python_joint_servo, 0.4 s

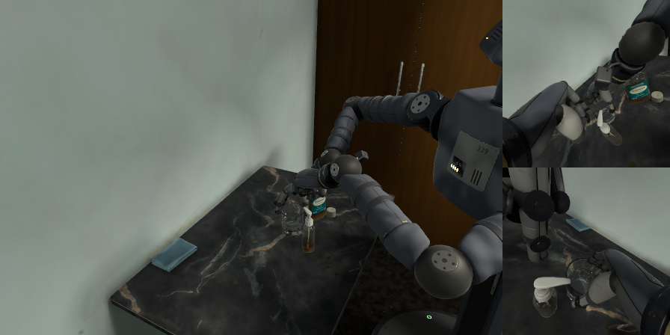R joints 35 74 -62 127 19 -54 103, 484 -279 837, 23 32 -92, 91 -41 9, 71, tips 15 2 126, 21 91 126, 4 86 125, -12 84 121, -27 90 109. L joints 69 6 -75 97 -124 55 -153, 459 -205 949, -1 -26 -97, -46 86 -23, 0, tips 21 -44 80, 17 -48 125, 6 -44 75, -10 -40 66, -22 -39 60. Torso joints 656. Camera 819 651 1542, -19 -86 -47, -97 24 -5
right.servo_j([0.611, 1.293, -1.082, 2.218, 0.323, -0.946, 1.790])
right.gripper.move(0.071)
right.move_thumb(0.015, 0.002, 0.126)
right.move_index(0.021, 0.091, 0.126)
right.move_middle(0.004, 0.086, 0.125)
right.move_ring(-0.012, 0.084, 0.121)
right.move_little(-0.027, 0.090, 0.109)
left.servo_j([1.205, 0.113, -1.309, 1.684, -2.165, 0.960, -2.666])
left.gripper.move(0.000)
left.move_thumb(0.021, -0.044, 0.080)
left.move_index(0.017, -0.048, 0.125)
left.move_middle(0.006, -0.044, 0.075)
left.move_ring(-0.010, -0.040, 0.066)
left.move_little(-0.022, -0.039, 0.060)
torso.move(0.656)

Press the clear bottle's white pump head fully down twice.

right.servo_j([0.610, 1.297, -1.081, 2.228, 0.322, -0.950, 1.793])
right.gripper.move(0.057)
right.move_thumb(0.016, 0.020, 0.128)
right.move_index(0.021, 0.081, 0.127)
right.move_middle(0.004, 0.072, 0.123)
left.servo_j([1.198, 0.116, -1.312, 1.687, -2.172, 0.954, -2.665])
left.move_ring(-0.010, -0.040, 0.067)
left.move_little(-0.022, -0.038, 0.060)
